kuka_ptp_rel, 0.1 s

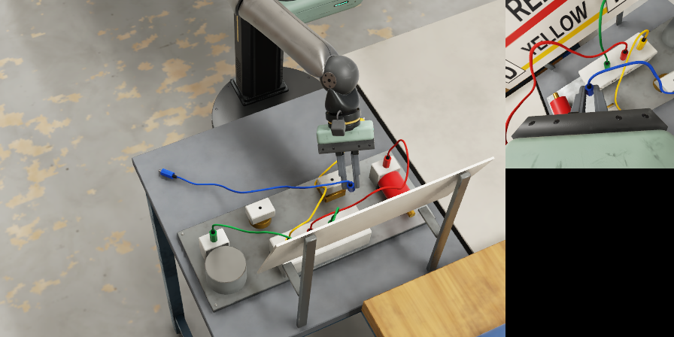R joints 55 63 77 83 95 -52 60, 741 -182 133, 59 -11 -80, -41 -90 -18, 14. Torso joints 475. Camera 1527 -732 1566, -52 22 -83, 40 92 0

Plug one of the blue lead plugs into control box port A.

PTP_REL {A1 -0.22, A2 0.31, A3 -1.48, A4 0.31, A5 -5.19, A6 3.69, A7 -0.24}
GRIP(0.0)
SET_torso({t1 -2.2})
